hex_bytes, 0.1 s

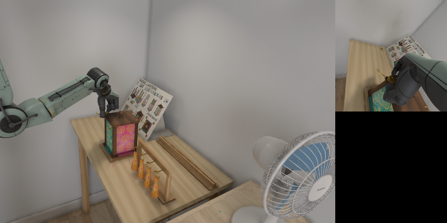R -259 470 999, 1 100 5, 14 -5 99, 16, tips 22 31 129, 23 81 130, 8 52 89, -13 49 79. Base. Camera 660, 4 39 92, 99 -10 0

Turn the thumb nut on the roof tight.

800800800800800800F4780081B800800800800800800800800800800800800800
